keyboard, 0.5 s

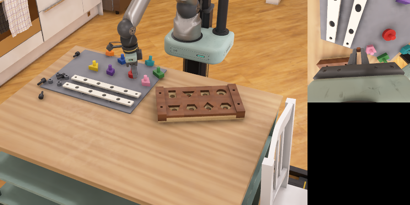R -97 999 1539, 12 99 0, -2 0 100, 12. Camera 1098, -1 60 80, 100 1 0

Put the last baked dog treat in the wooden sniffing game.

> d106 f5 s47 q1 x3
